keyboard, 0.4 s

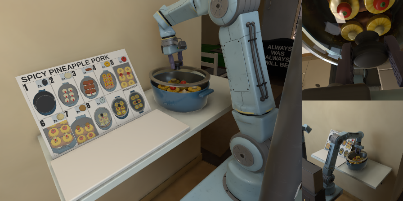R 70 254 798, 10 98 -14, 78 1 62, 39. Camera 432, -5 46 89, 99 11 0

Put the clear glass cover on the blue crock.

> d1 f24 x39
